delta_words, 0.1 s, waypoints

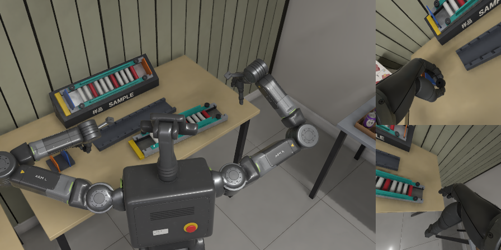R 247 993 1180, 0 100 0, -19 0 98, 96, tips 15 -12 123, 21 106 124, 4 106 125, -13 107 122, -28 104 102. L -389 1142 975, 0 100 0, 70 0 -71, 18, tips 15 -30 124, 24 -64 125, 6 -63 125, -10 -42 56, -22 -41 51. Base. Camera 1260, 2 71 70, 100 -3 0

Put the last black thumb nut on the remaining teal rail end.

R near 1 tipaway 0t500500500 L right 78 down 4 away 25 tipaway 0 close 14t502481494i498510497m499508496r500500500l500500500 B500500500
